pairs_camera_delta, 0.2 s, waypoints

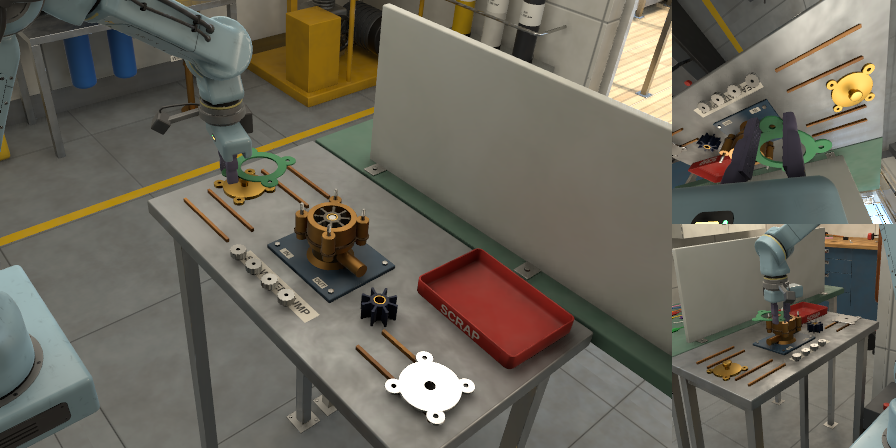R -175 -93 1062, -4 79 61, -41 -57 72, 26. Base. Camera 717, 4 -80 -60

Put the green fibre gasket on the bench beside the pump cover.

position x=-44 y=+4 z=+17 rotation rx=+0.2 ry=-8.6 rz=-6.0 grip=-5 | base forward=+0 left=+0 turn_left=+0.0
